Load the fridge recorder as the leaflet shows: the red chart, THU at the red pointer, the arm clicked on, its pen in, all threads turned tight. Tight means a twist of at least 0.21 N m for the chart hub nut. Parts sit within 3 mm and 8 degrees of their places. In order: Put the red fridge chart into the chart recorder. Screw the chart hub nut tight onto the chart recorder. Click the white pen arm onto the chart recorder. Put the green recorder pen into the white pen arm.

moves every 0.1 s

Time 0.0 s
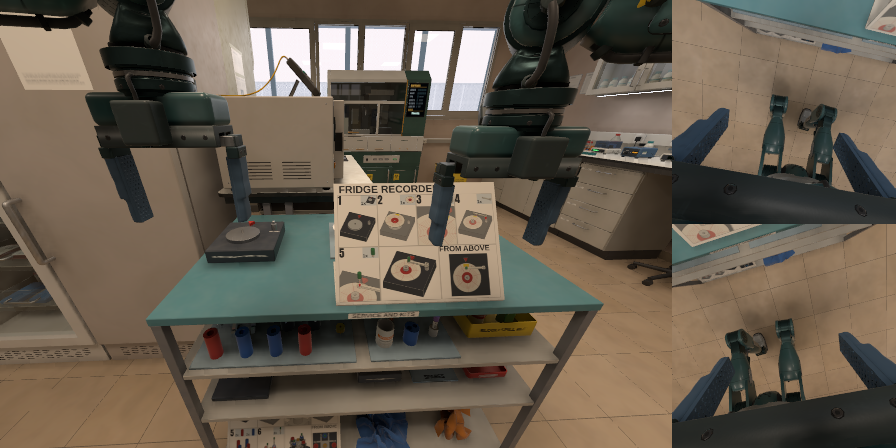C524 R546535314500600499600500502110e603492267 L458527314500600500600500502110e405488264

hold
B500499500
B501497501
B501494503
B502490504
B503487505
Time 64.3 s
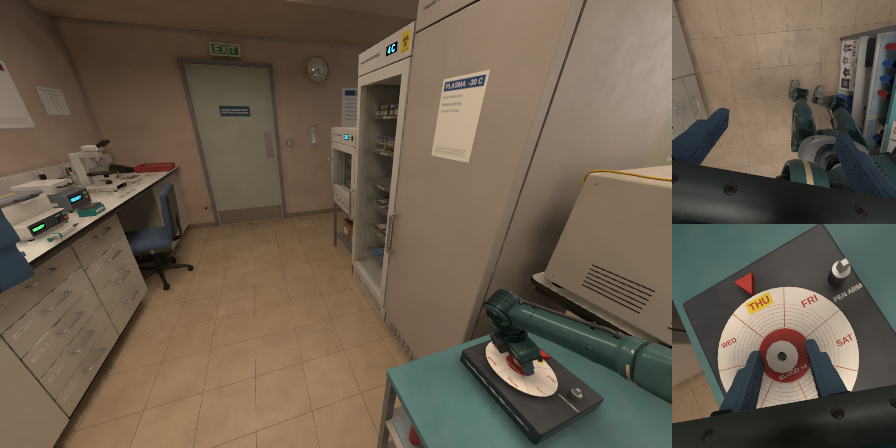C524 R621645351542591501504499400044e614570283 L427527283500600500600500501110e378507240

R499500500499500533500
R499500500499500529500
R499499500500500522500e503498498
R499500500499497515500
R499500500499487507500
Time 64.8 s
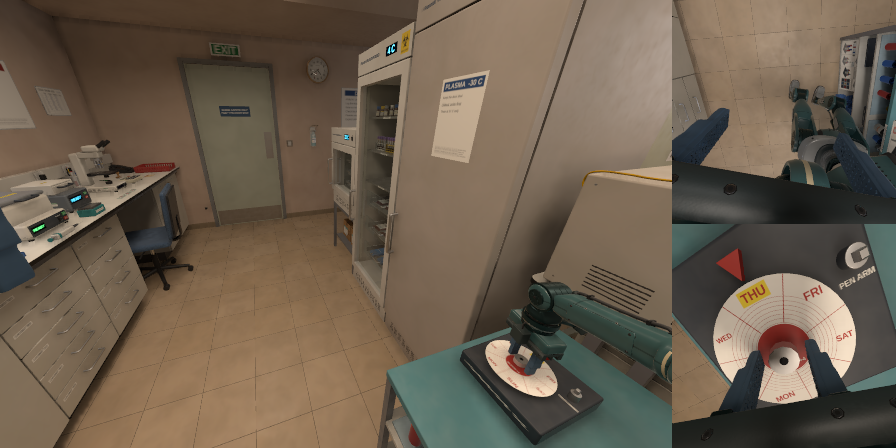C524 R620645352502600499506499400044e617569280 L427527283500600500600500501110e377507240

R499501499499473502500
R500500499500458500500
R501500500500448500500
R501500500500444500500
R500500500499443500500e500497502
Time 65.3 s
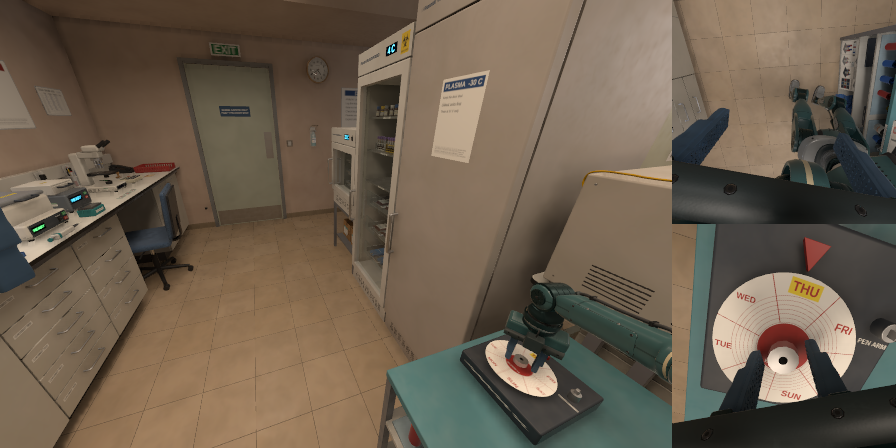C524 R620645351500600499582500443044e617569280 L427527283500600500600500501110e377507240

R500500500499443500500
R500500500500443500500
R499500500500443500500
R500500500500444500500
R500500500500443500500e501495501
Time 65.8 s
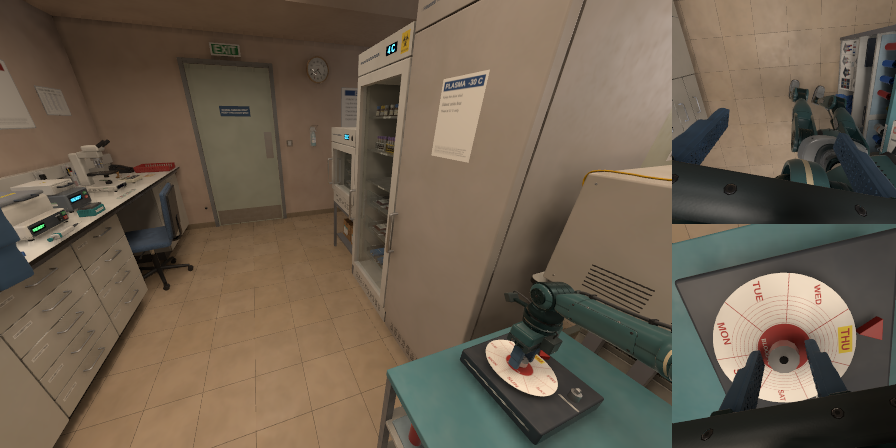C524 R620645351500600499593500535044e617569280 L427527283500600500600500501110e378507240

R500500500500444500500
R500500500500443500500
R500500500500444500500
R500500500500443500500
R500500500500444500500
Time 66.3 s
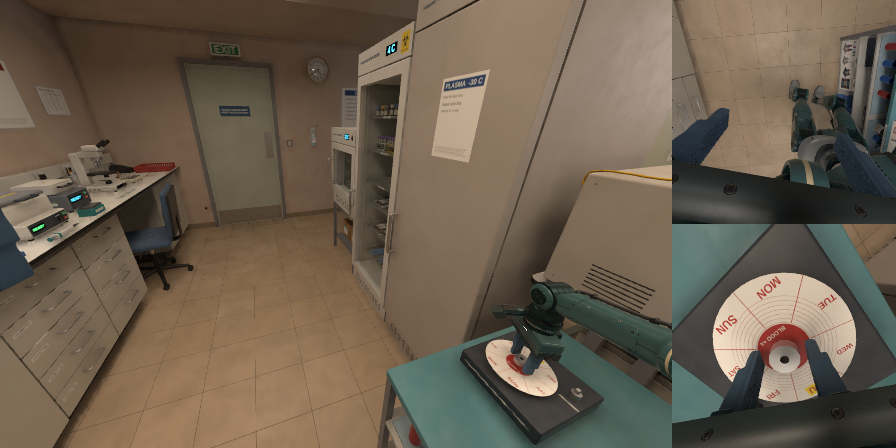C524 R620645351500600499504501600044e617568280 L427527283500600500600500501110e378507240

R500500500500444500500
R500500500500443499500e500498502
R500500500500443499500
R500500501500450500500
R500500500500463500500
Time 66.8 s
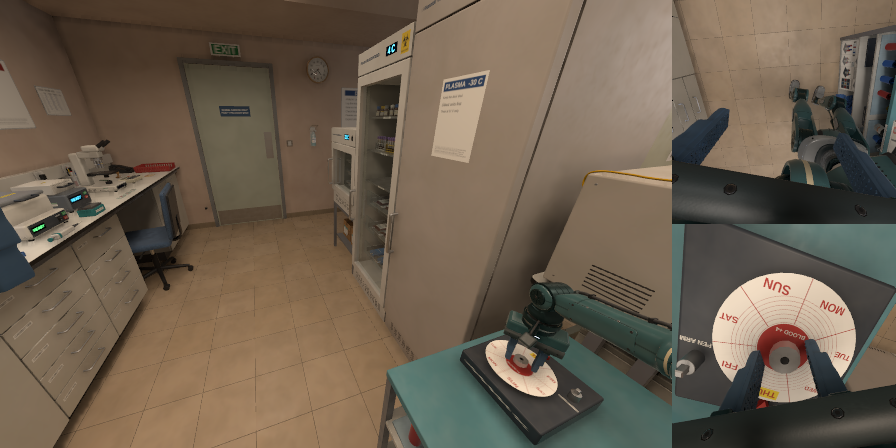C524 R620645351500600499418501558044e617568280 L427527283500600500600500501110e378507240

R500500500500478500500
R500500500500491500500
hold
hold
R500500500500500500476
hold
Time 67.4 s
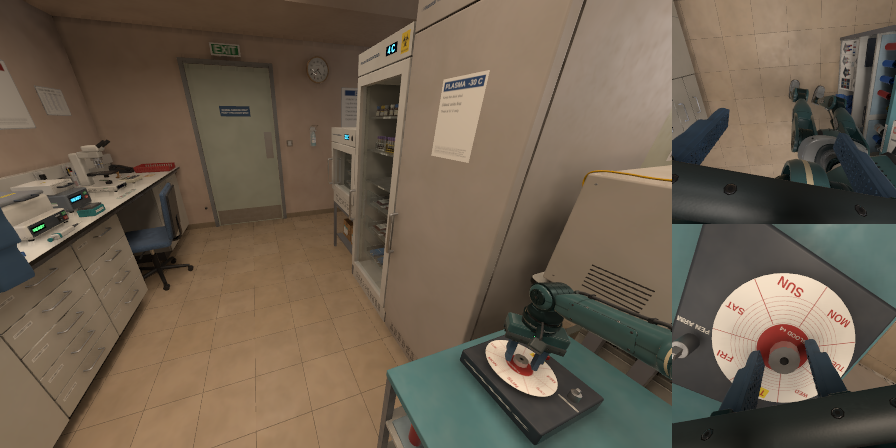C524 R620645351500600499411501546041e617568280 L427527283500600500600500501110e377507240

hold
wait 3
R500501500
hold
hold
R500501500500511500500
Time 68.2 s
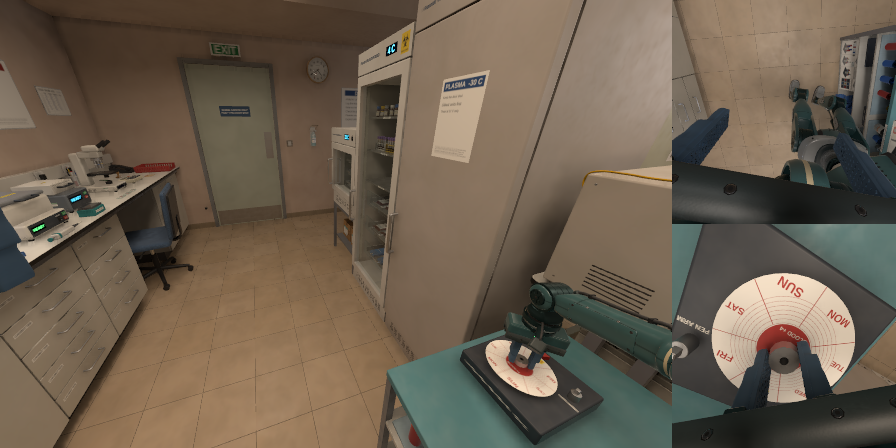C524 R620645351500600499412501548029e617568280 L427527283500600500600500501110e378507240

R500501500500524500500
R500501500500538500500e500498501
R500501500500550500500
R500501500500556500500
R501501500500557500500
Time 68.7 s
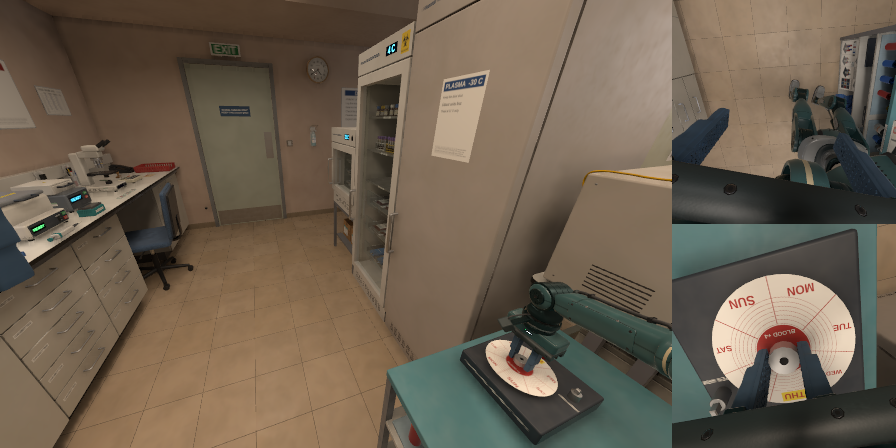C524 R620645351500600499478501598029e617568280 L427527283500600500600500501110e378507240

R501501500501557500500
R501501500501557500500e501499499
R501501499500558500500
R501501499500557500500
R500501499500557500500
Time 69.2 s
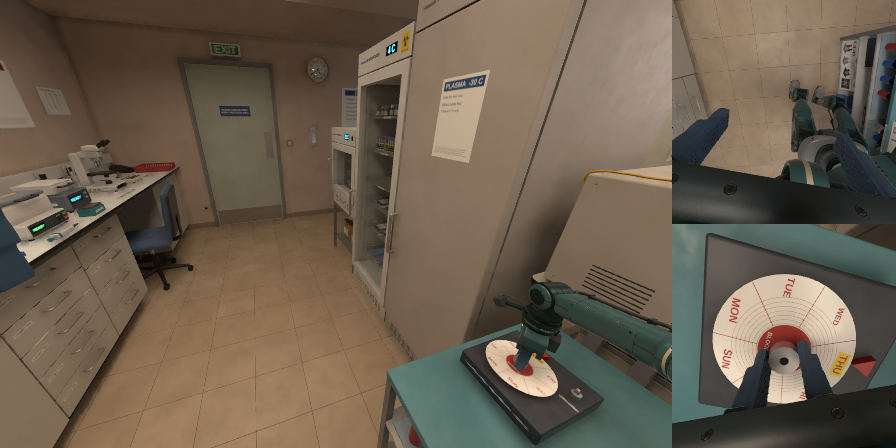C524 R620645352500600499576501565029e617568280 L427527283500600500600500501110e378507240

R500501499500557500500e500500500
R500501499500557500500
R500501499500556500500
R500501499500557500500
R500501499500557500500e501500499
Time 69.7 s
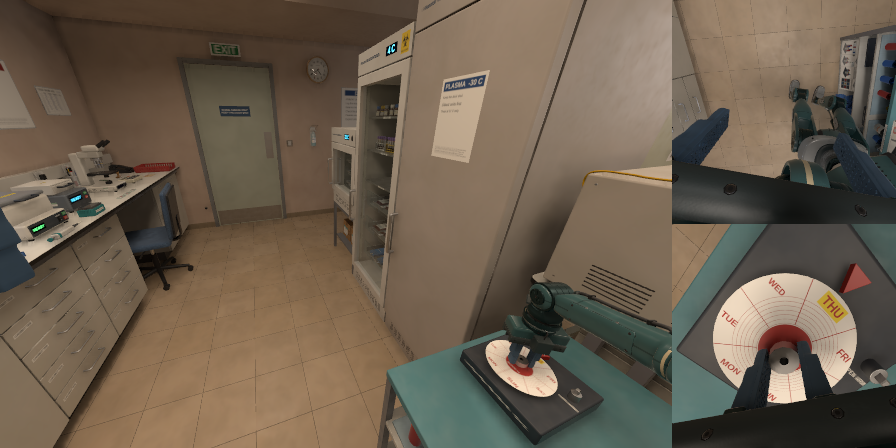C524 R620645352500600499597500475029e617569280 L427527283500600500600500501110e378507240

R500501499500557500500
R500501499500557500500
R500501499500558500500
R500501499500557500500e500499500
R500501499500557500500
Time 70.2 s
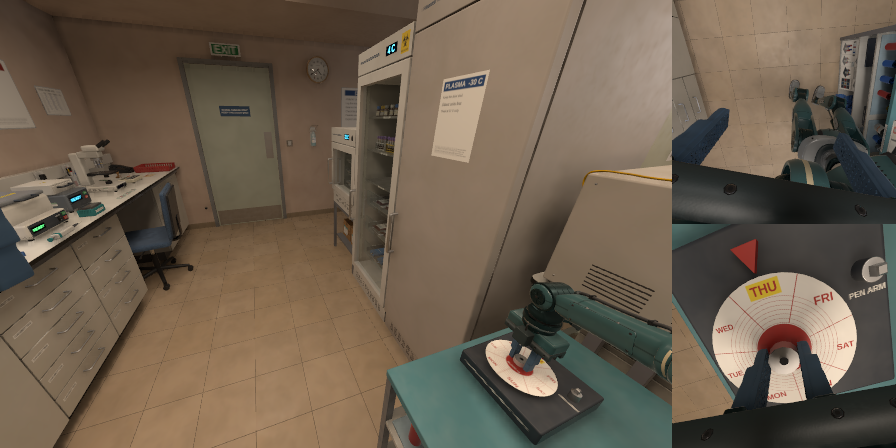C524 R620645352500600499513499401029e617569280 L427527283500600500600500501110e378507240

R500501499500556500500
R500501499500557500500
R500501500500557500500
R500501500500557500500e500500500
R500501500500554499500
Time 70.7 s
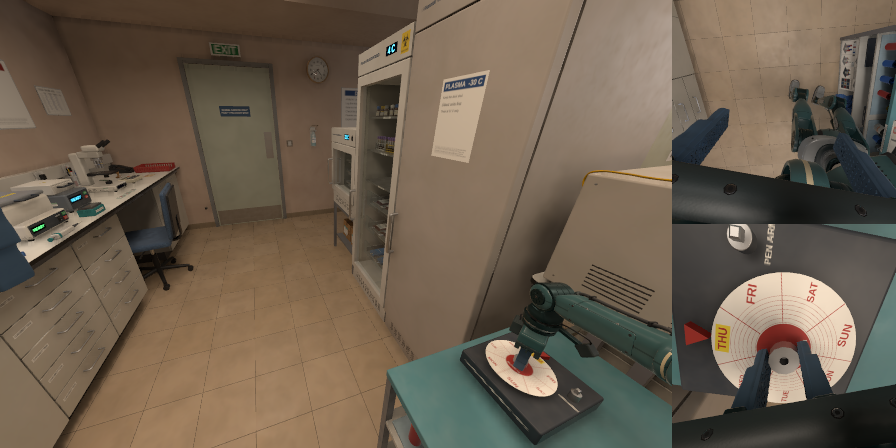C524 R620645352500600499419499441029e617570280 L427527283500600500600500502110e378507240

R500501500500542500500
R500501500500526500500
R500501500500513500500
hold
hold
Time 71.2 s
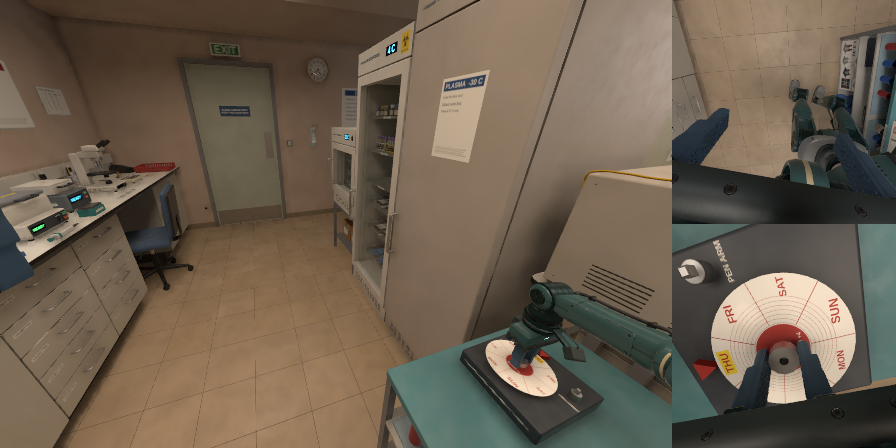C524 R620645351500600499404500472029e616570280 L427527283500600500600500501110e378507240

R500501500500489500510
R500501500500476500500
R500501500500462500500
R500500501500451500500
R500499500500445500500e501496501
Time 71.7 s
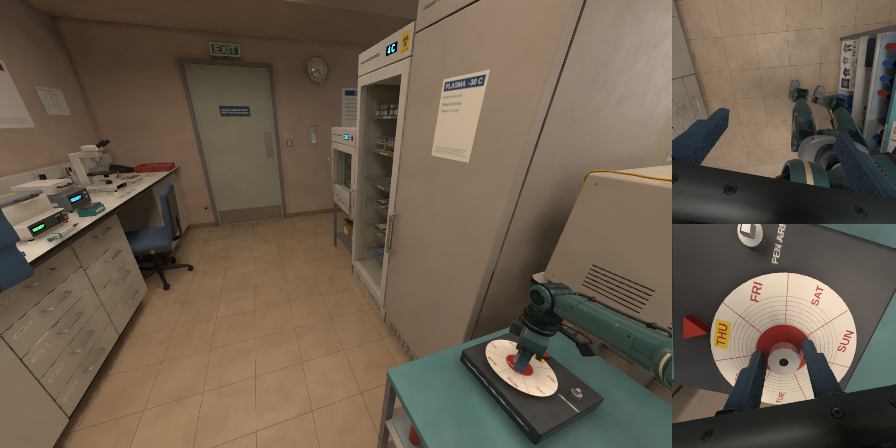C524 R620646351500600499439499421039e616571280 L427527283500600500600500501110e378507240

R500499500500445500500
R500499501500445500500
R500501500500445500500
R500501500500444500500
R500500500499445500500e500496501
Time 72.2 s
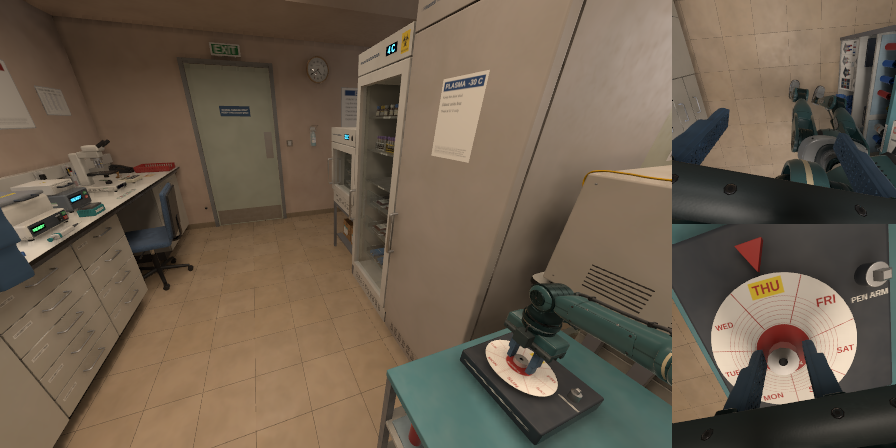C524 R620646351500600499538499408039e617570280 L427527283500600500600500501110e377507240

R500499500499444500500
R500499500500445500500
R500500500500446500500
R500500500500445500500
R500500500499444500500
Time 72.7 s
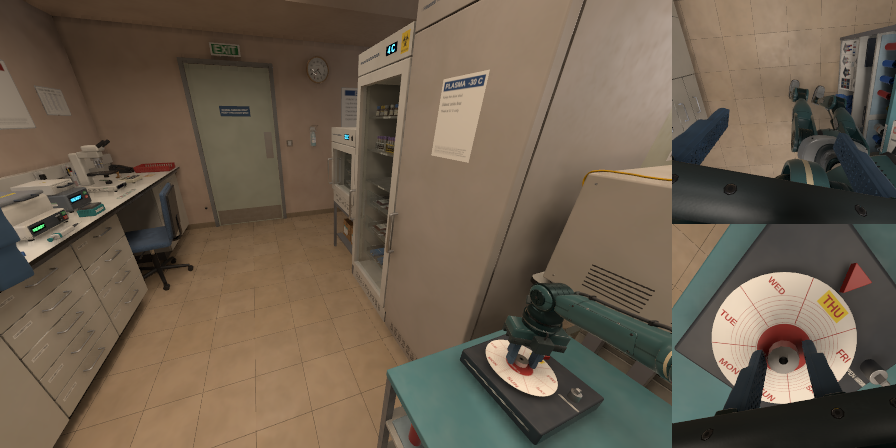C524 R620645351500600500597500476039e617569280 L427527283500600500600500501110e378507240

R500500500499445500500e499498502
R500500500500445500500
R500500500500445500500
R500501500500445500500
R500500501500445500500e500497502
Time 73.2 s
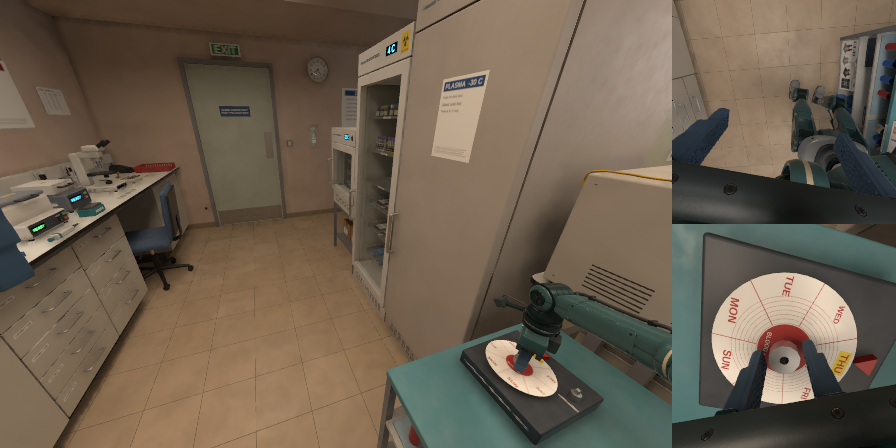C524 R620646351500600499570500572039e617569280 L427527283500600500600500501110e377507240

R500500500500445500500
R500500500500445500500
R500500500499445500500
R500500500499444500500
R500500500500444500500e501497500
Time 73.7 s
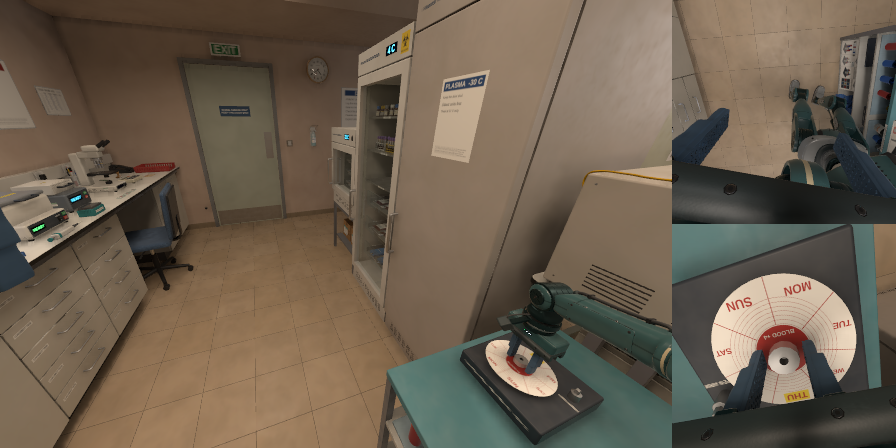C524 R620645351500600499472501596039e617568280 L427527283500600500600500501110e377507240

R500500500500445500500
R500499500500446500500
R500500500500447500500
R500501500500459500500
R500500500500476500481
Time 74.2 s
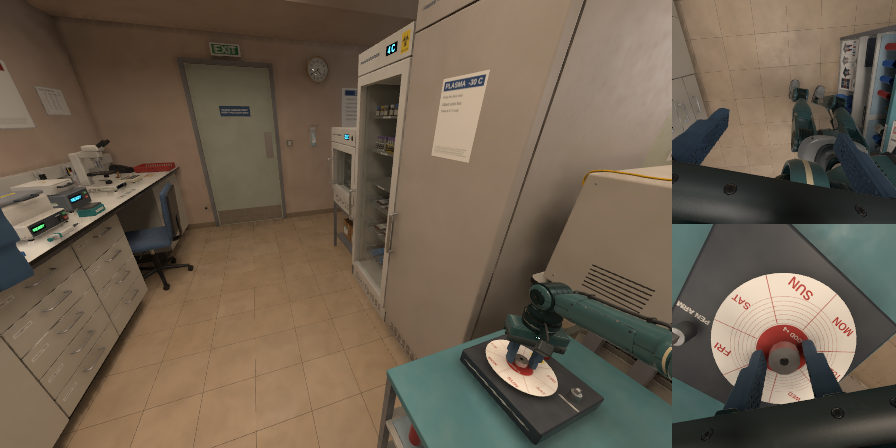C524 R620645351500600499406501533039e617568280 L427527283500600500600500501110e378507240

R500500500500499500500
R500500500500518500500
R500500500500536500500e500497500
R500500500501550500500
R500500500501555500500
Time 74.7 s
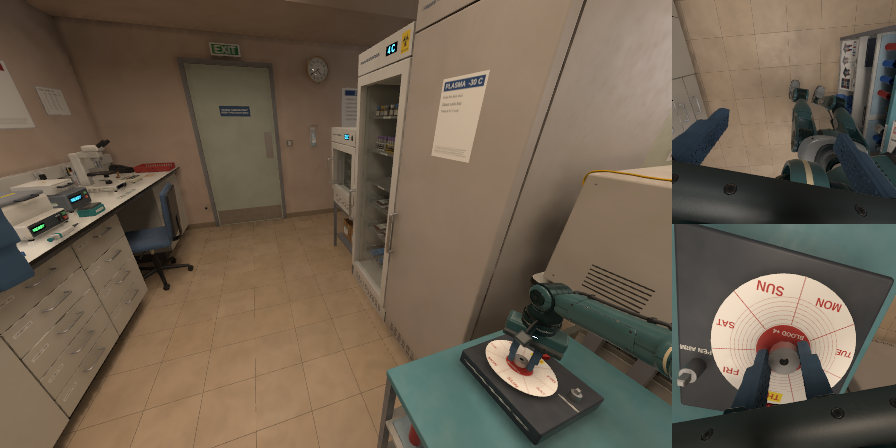C524 R620646351500600499435501576029e617567280 L427527283500600500600500501110e378507240

R500500500500555500500
R500500500500555500500
R500500500500555500500e500499500
R500500500500555500500
R501500499500555500500
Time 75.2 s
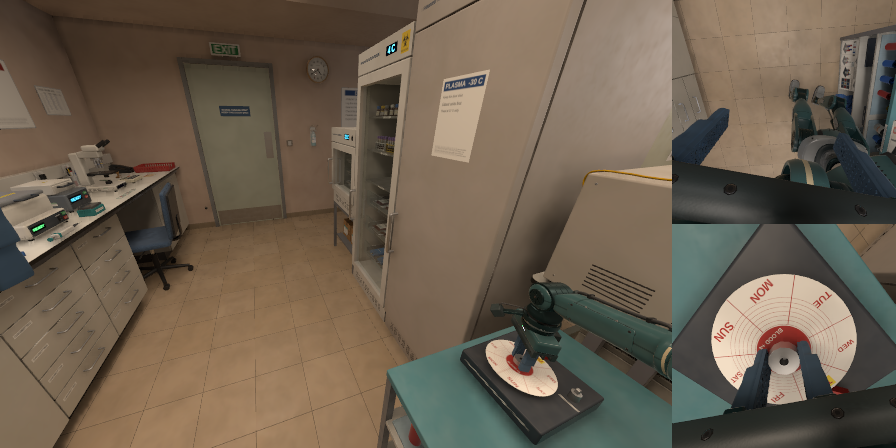C524 R620645351500600499533501594029e617568280 L427527283500600500600500501110e378507240

R500500499501555500500
R500500499501555500500
R500500499500555500500e500499500
R500500499500556500500
R500500499500556500500
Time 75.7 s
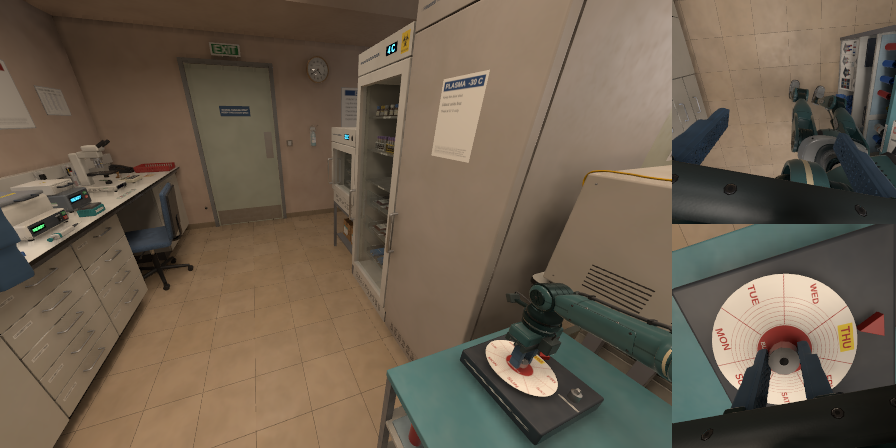C524 R620646352500600499598500519029e617568280 L427527283500600500600500501110e378507240

R500500499500556500500
R500500499500556500500e500500501
R500500499500555500500
R500500499500555500500
R500500499500555500500
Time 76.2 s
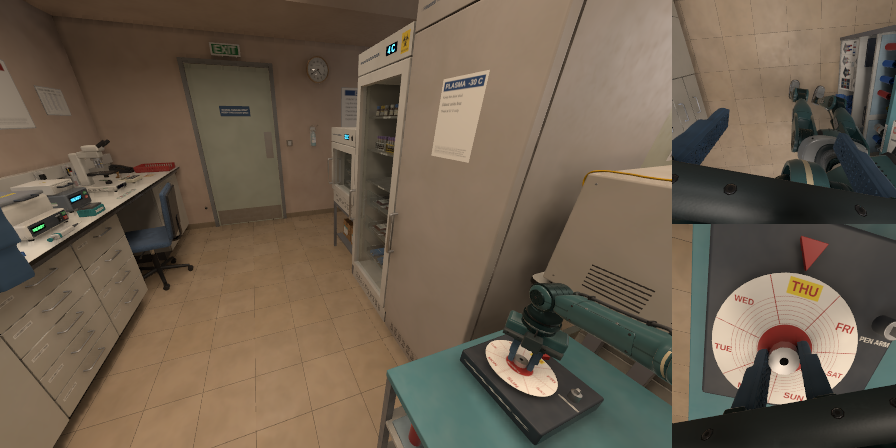C524 R620646351500600499573499431029e617569280 L427527283500600500600500501110e377507240

R500500499500555500500e500500501
R500500499500555500500
R500501499500556500500
R500501499500555500500
R500501499500555500500e501499500
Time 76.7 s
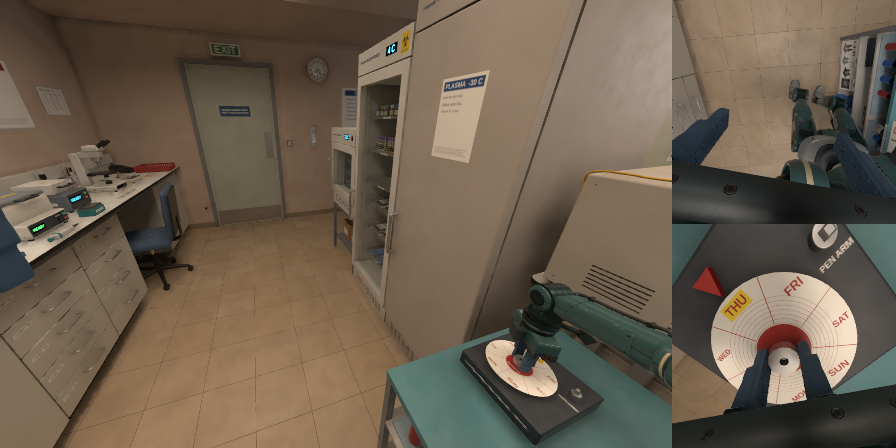C524 R620646351500600499467499405029e616570280 L427527283500600500600500501110e377507240

R500501500500555500500
R500501500500556500500
R500501500500553499500
R500501500500540499500
R500500500500525500500
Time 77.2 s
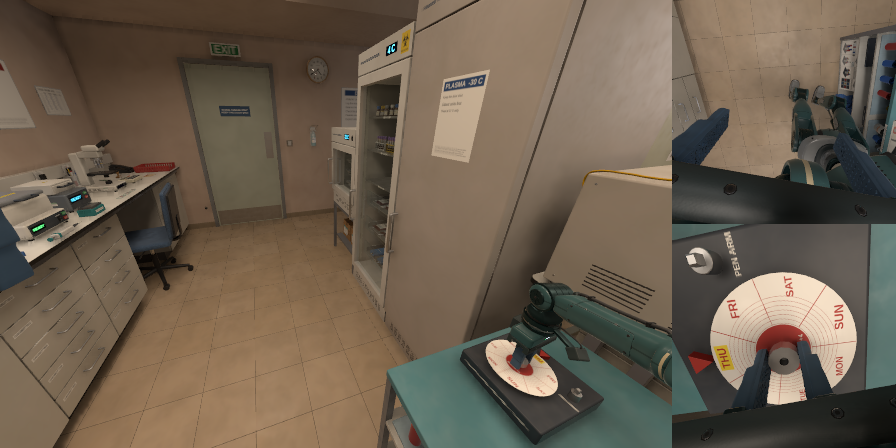C524 R620646351500600499407500462029e616570280 L427527283500600500600500501110e378507240

R500500500500512500500
hold
hold
R500500500500490500510
R500500500500477500500
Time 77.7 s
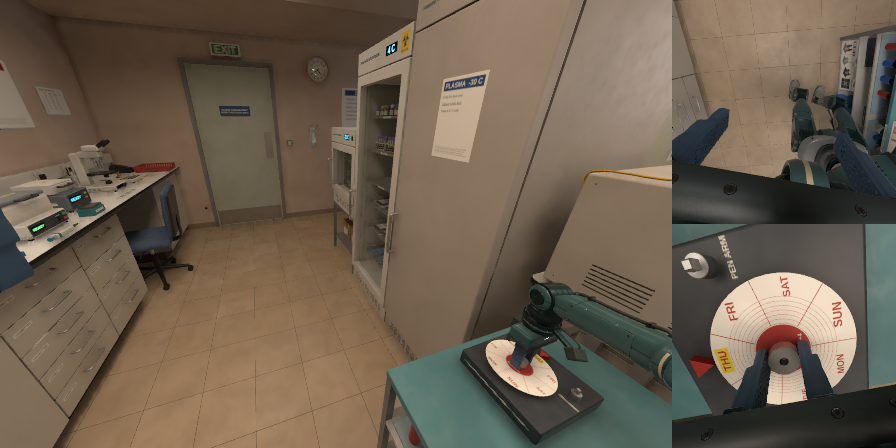C524 R620646351500600499407499462034e616571280 L427527283500600500600500501110e378507240

R500500500500462500500e501496500
R500500500500451500500
R500500500500447500500
R500500500500445500500
R500500500500445500500
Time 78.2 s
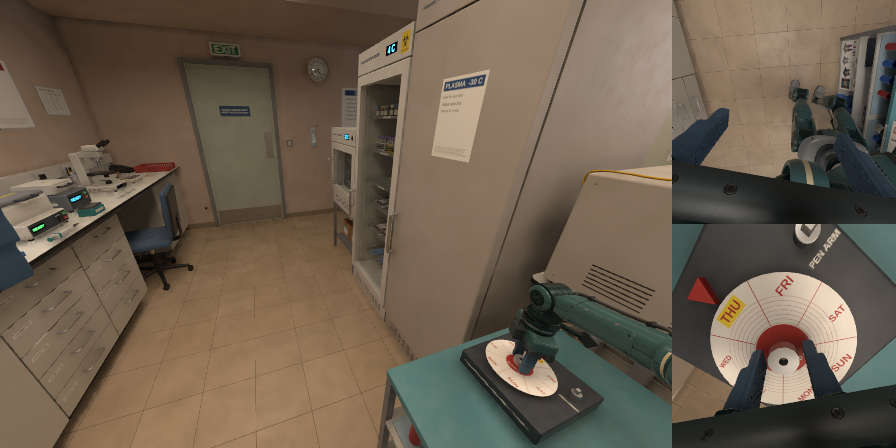C524 R620646351500600499476499403039e616570280 L427527283500600500600500501110e378507240

R500500500500444500500
R500500500500445500500e501496500
R500500500499445500500
R500500500499445500500
R500500500500445500500
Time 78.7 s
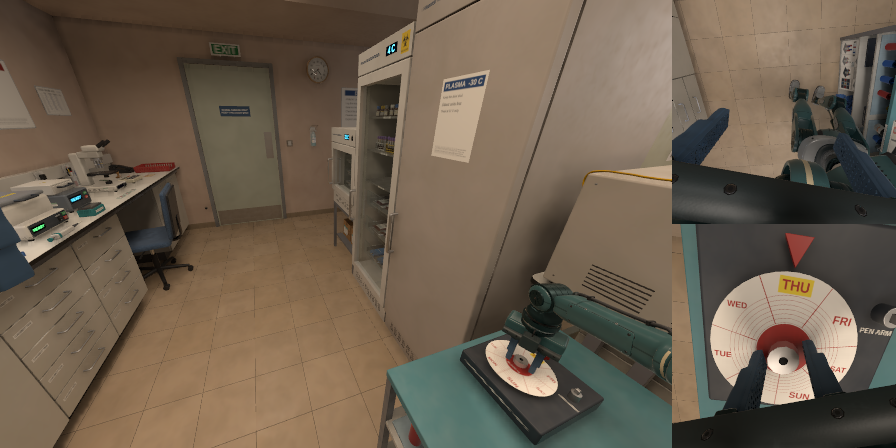C524 R620646351500600499572499430039e617569280 L427527283500600500600500501110e378507240

R500500500500445500500
R500500500500444500500
R500500500499445500500e500496502
R500500500499446500500
R500499501500445500500
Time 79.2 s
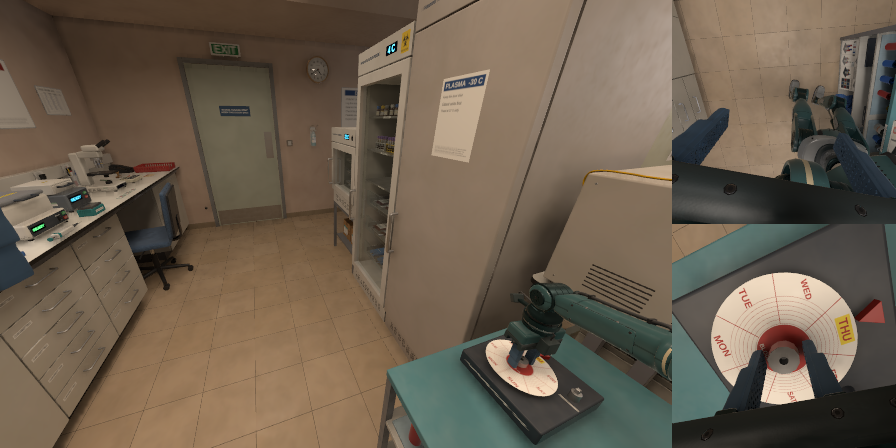C524 R620645351500600499596500527039e617568280 L427527283500600500600500501110e378507240

R500500500500445500500
R500500500500444500500
R500500500500445500500
R500500500500445500500e500497501
R500500500499446500500
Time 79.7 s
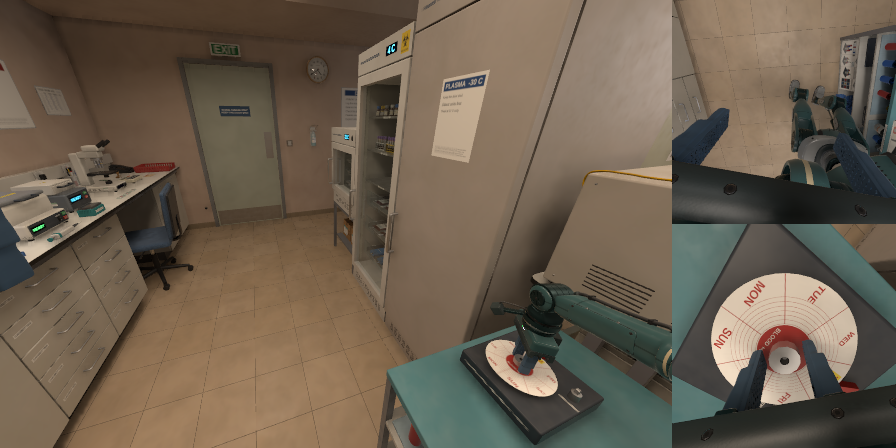C524 R620646351500600499525501597039e617568280 L427527283500600500600500501110e378507240

R500500500500445500500
R500501500500444500500
R501500500500445500500
R500500500500445500500e501497501
R500500500500445500500
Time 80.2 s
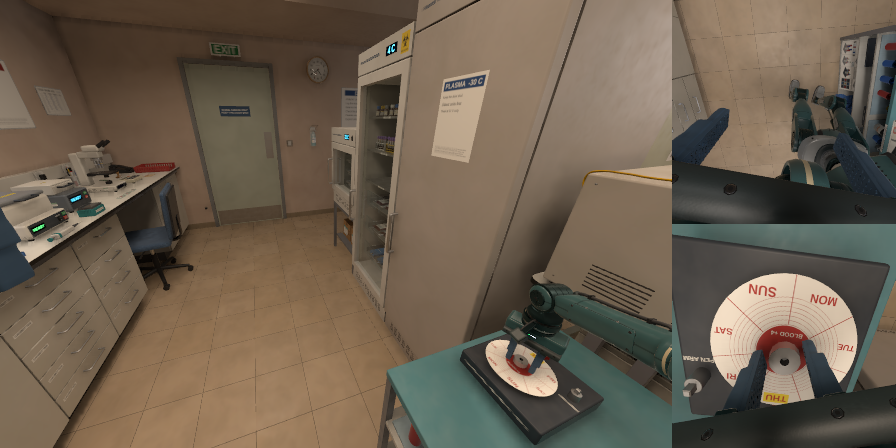C524 R620646351500600499429501570039e617568280 L427527283500600500600500502110e378507240

R500500500500447500500
R500500500500460500500
R500500500500476500481
R500500500500499500500
R500500500500518500500
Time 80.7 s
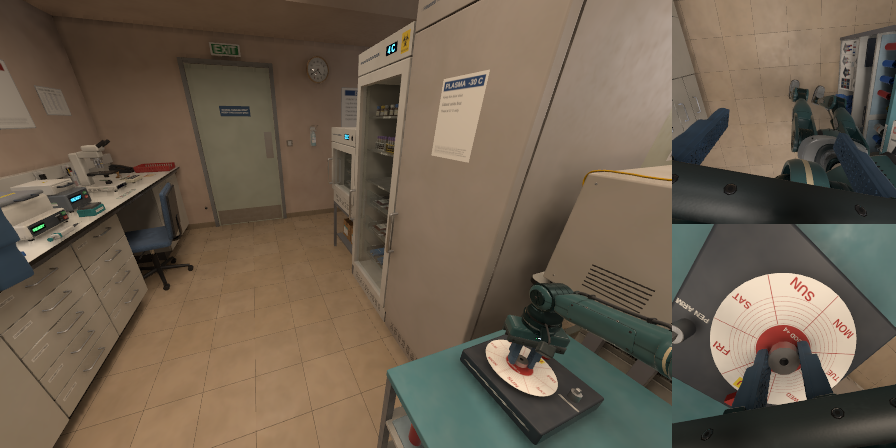C524 R620646351500600499406500535029e617568280 L427527283500600500600500501110e378507240

R500500500500536500500
R500500500500549500500e500498500
R500500500500555500500
R500500500500556500500
R500500500500555500500
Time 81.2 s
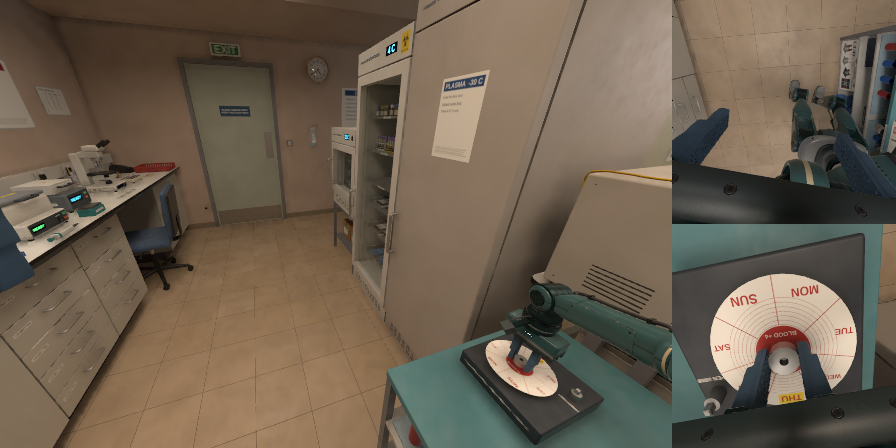C524 R620646351500600499462501593028e617568280 L427527283500600500600500501110e378507240

R500500500500556500500
R500500500500555500500e500498500
R500500499500556500500
R500500499500555500500
R500500499500555500500
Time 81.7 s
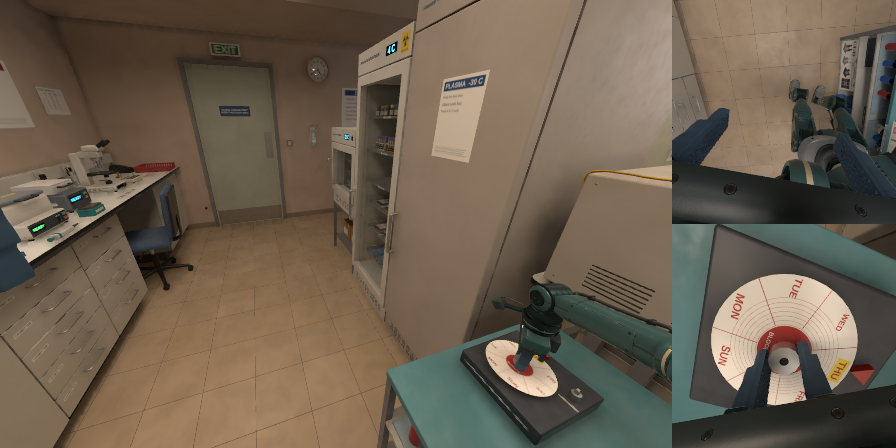C524 R620646351500600499569501572028e617568280 L427527283500600500600500501110e377507240

R500500499500556500500
R500500499500556500500
R500500499500556500500e501497501
R500500499500555500500
R500500499500555500500
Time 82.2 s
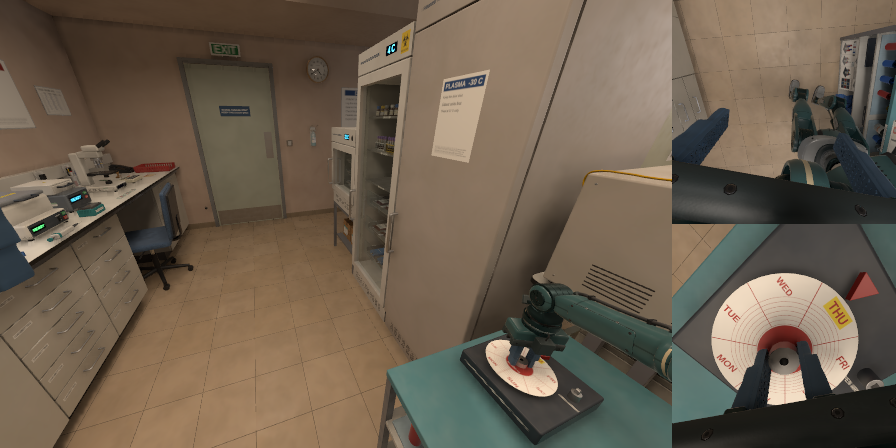C524 R620646352500600499597500476028e617568280 L427527283500600500600500501110e377507240

R500500499500555500500
R500500499500556500500
R500500499500555500500
R500500499500555500500
R500500499500556500500e500500501
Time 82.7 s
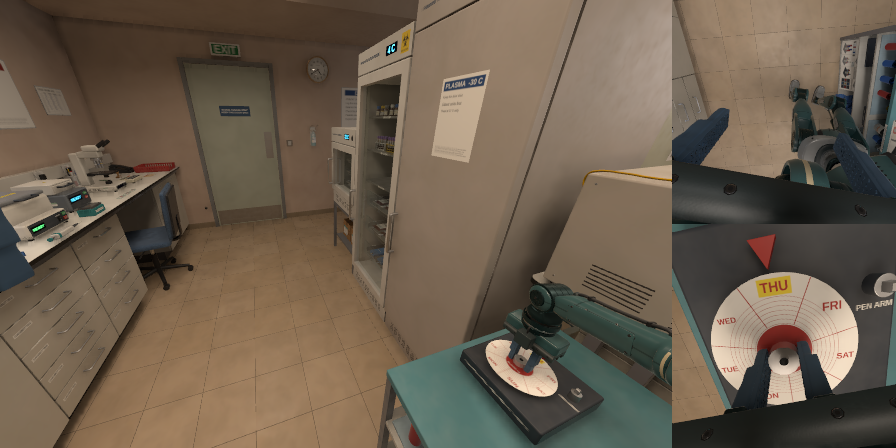C524 R620646351500600499538499407028e616570280 L427527283500600500600500501110e377507240

R500500499500555500500
R500500499500555500500
R500500499500555500500
R500500499500555500500e500500501
R500500500500555500500
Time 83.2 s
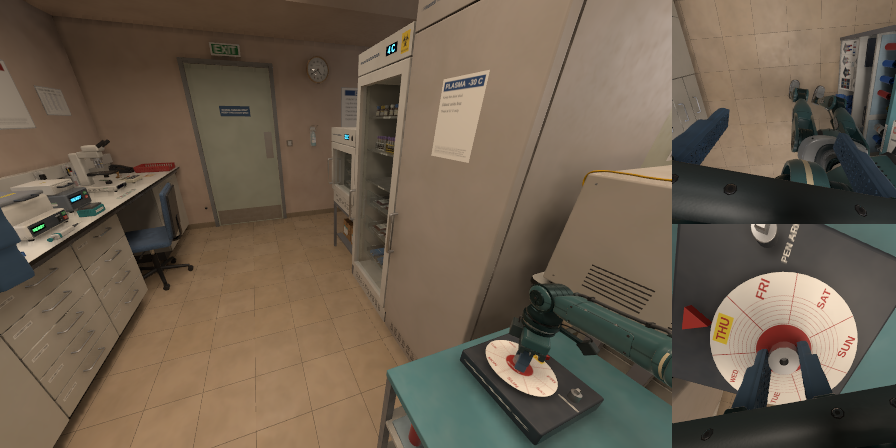C524 R620646351500600499431499428028e616570280 L427527283500600500600500501110e377507240

R500500500500553500500
R500500500500540500500
R500500500500525500500
R500500500500512500500
hold
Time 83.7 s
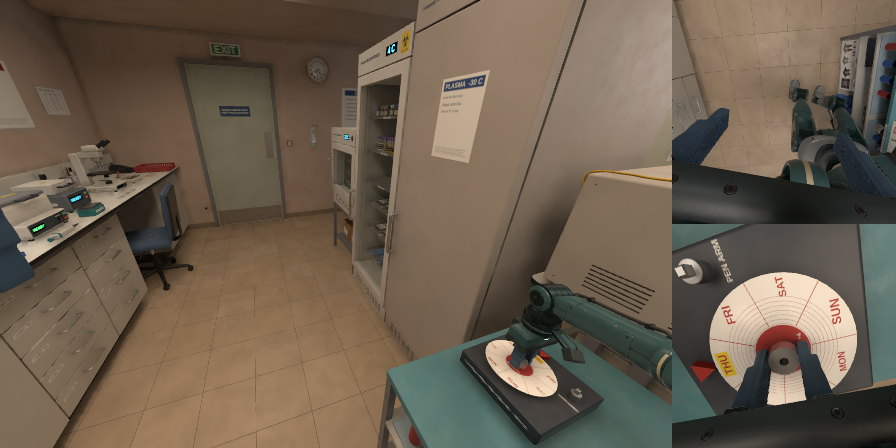C524 R620646351500600499404499473028e616571280 L427527283500600500600500501110e377507240

hold
R500500500500490500511
R500500500500477500500
R500500500500463500500e501497500
R500500500500451500500
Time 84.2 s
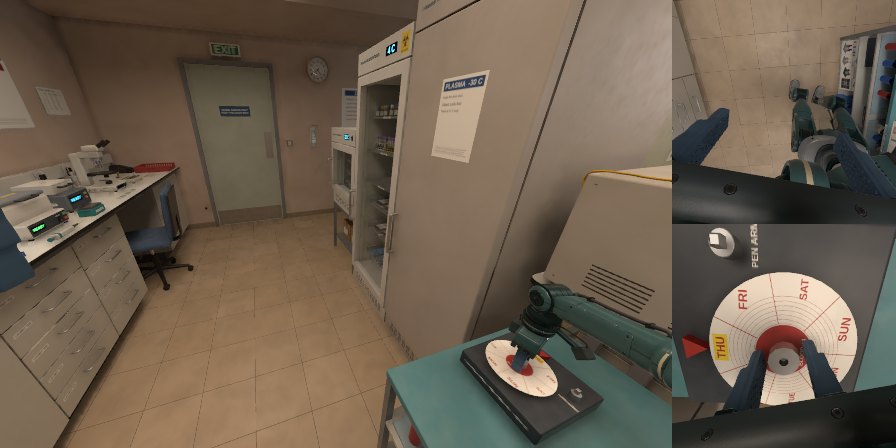C524 R620646351500600499418499443039e616571280 L427527283500600500600500501110e377507240

R500500500500446500500
R500500500500445500500
R500500500500444500500e501496500
R500500500500445500500
R500500500500445500500
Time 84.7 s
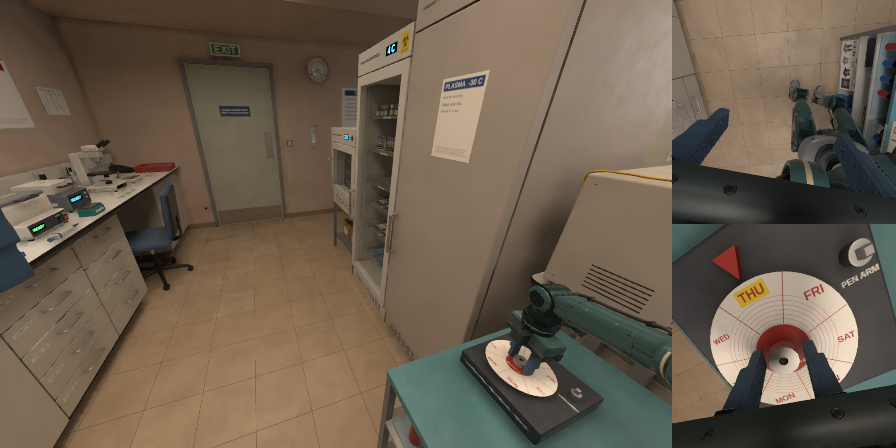C524 R620646351500600499506499400039e616569280 L427527283500600500600500501110e378507240

R500500500500445500500
R500500500499444500500
R500500500499444500500
R500500500500444500500e501496501
R500500499500445500500
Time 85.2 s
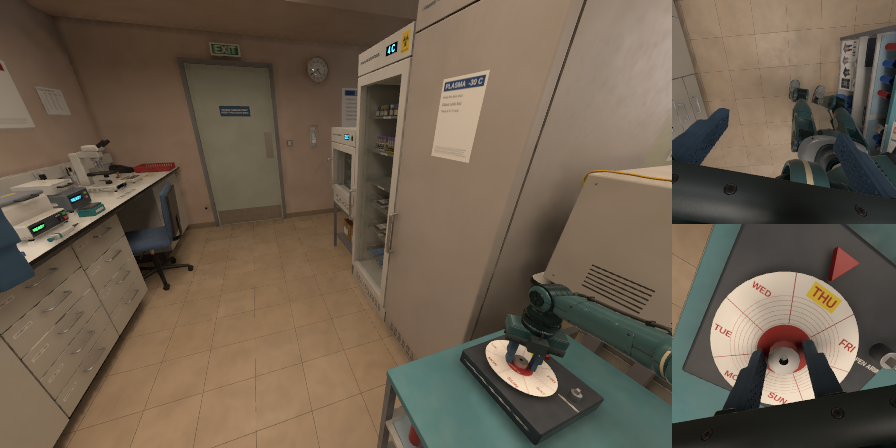C524 R620646351500600499594500465039e616569280 L427527283500600500600500501110e378507240

R500500500500446500500
R500500500500445500500
R500500500500445500500
R500500500500444500500
R500500500499444500500e499497503
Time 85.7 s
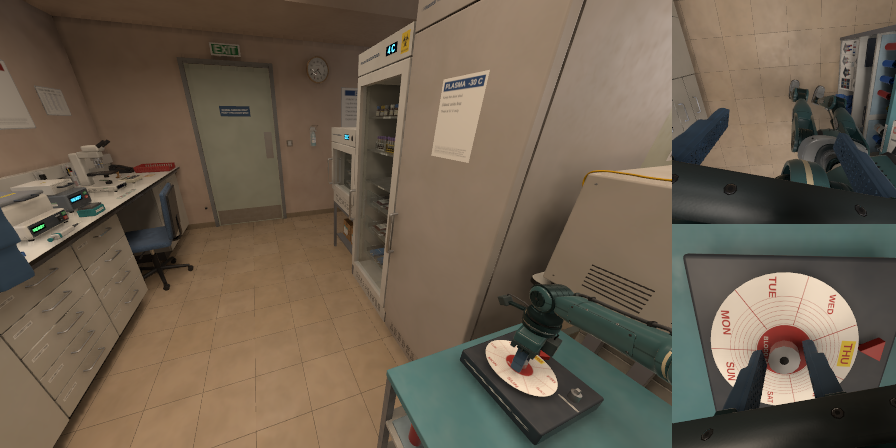C524 R620646351500600499577501563039e617569280 L427527283500600500600500501110e377507240

R500500500499445500500
R500499501500445500500
R500500500500446500500
R500500500500445500500
R500501500500445500500
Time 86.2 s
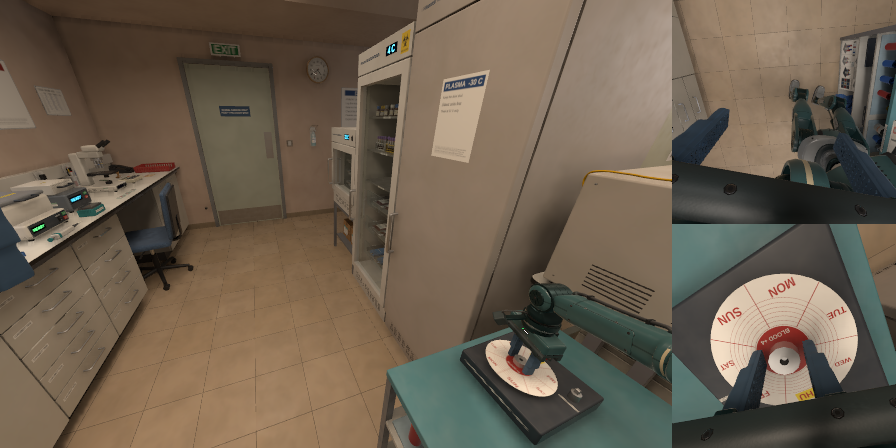C524 R620646351500600499484501599039e616568281 L427527283500600500600500501110e377507240

R500500500500444500500e501496500
R500500500500444500500
R501499500500445500500
R500500500500448500500
R500500500500459500500
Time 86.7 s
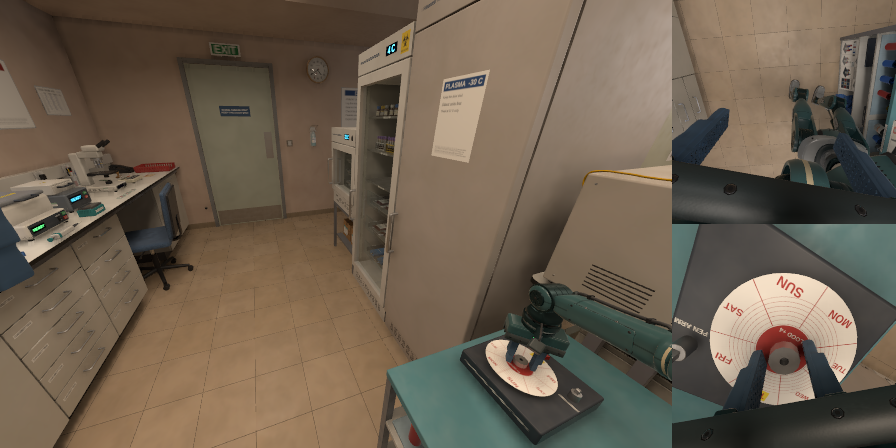C524 R620646351500600499408501540039e617568281 L427527283500600500600500501110e378507240

R500500500500476500481
R500500500500498500500
R500500500500518500500
R500500500500537500500e500498501
R500500500500549500500
